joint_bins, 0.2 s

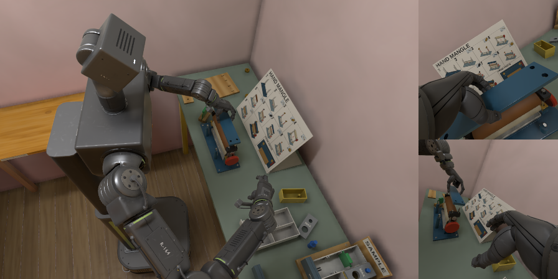R joints 52 56 -71 102 111 -36 -33, 483 -120 1093, -10 42 -90, 56 77 30, 67, tips 13 0 105, 20 79 106, 5 79 106, -8 34 55, -18 33 50. L joints -6 42 -11 133 21 -76 52, 420 231 1061, 5 -21 -98, -98 -21 0, 46, tips 13 -11 105, 20 -69 105, 6 -69 105, -8 -35 47, -18 -35 42. Torso joints 928. Base. Camera 242 -515 2050, 8 54 -83, 99 -10 3

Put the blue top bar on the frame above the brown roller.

128 128 128 128 128 128 128 212 128 128 128 128 128 128 128 128 128 128 128 128 128 128 128 127 129 127 127 127 130 130 97 128 128 128 128 128 128 128 128 128 128 128 128 128 128 128 128 128 128 128
